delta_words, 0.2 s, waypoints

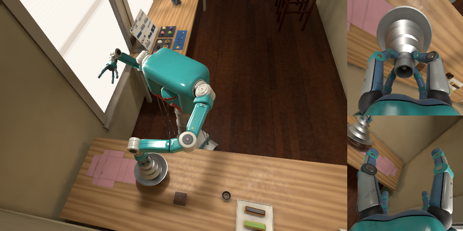R -631 1009 1073, -18 17 -97, -98 2 18, 126, tips 0 -73 123, 72 0 123, 0 72 123, -72 0 123. L -357 1187 491, 1 100 1, 41 -1 91, 40, tips 0 25 123, 27 0 123, 0 -28 123, -27 0 122. Base. Camera 1456, -12 82 56, 99 15 0

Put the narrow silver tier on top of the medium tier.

R right 0 L down 9 close 15t500493498i491500497m500510497r509500497 B500500500
